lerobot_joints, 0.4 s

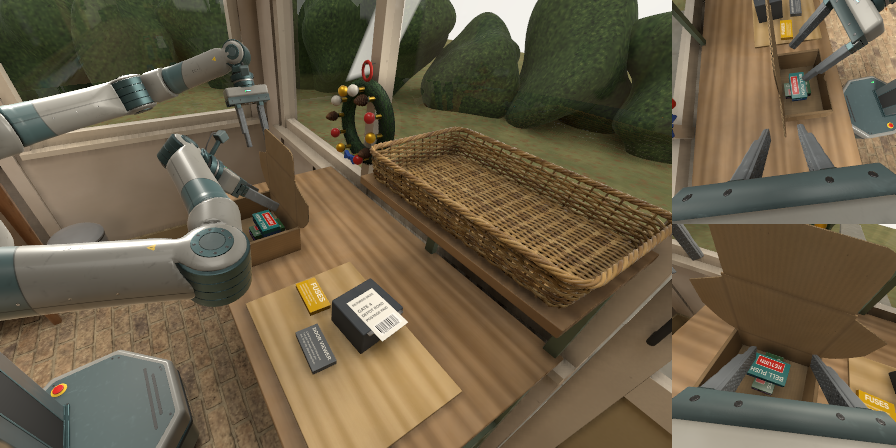R joints 84 26 -82 117 -137 91 78, 686 -46 156, 70 6 -71, 13 -99 4, 100. L joints 92 24 -67 55 -81 98 -58, 766 155 236, -2 -42 -91, -100 4 1, 50. Torso joints 635. Base. Camera 427 -770 642, 46 64 -61, 83 -56 3
{"right_j1.pos": 84.0, "right_j2.pos": 25.9, "right_j3.pos": -82.3, "right_j4.pos": 116.6, "right_j5.pos": -137.4, "right_j6.pos": 91.4, "right_j7.pos": 78.3, "right_grip.pos": 78, "left_j1.pos": 91.6, "left_j2.pos": 24.4, "left_j3.pos": -66.8, "left_j4.pos": 55.4, "left_j5.pos": -80.5, "left_j6.pos": 98.1, "left_j7.pos": -57.9, "left_grip.pos": 39, "t1.pos": 635.4, "forward.pos": 0.0, "left.pos": 0.0, "turn_left.pos": 0.0}

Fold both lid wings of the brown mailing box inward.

{"right_j1.pos": 89.2, "right_j2.pos": 37.3, "right_j3.pos": -77.6, "right_j4.pos": 116.6, "right_j5.pos": -118.5, "right_j6.pos": 78.9, "right_j7.pos": 50.2, "right_grip.pos": 69, "left_j1.pos": 91.6, "left_j2.pos": 24.3, "left_j3.pos": -66.8, "left_j4.pos": 55.3, "left_j5.pos": -80.5, "left_j6.pos": 98.1, "left_j7.pos": -57.9, "left_grip.pos": 39, "t1.pos": 635.4, "forward.pos": 0.1, "left.pos": 0.1, "turn_left.pos": 0.0}
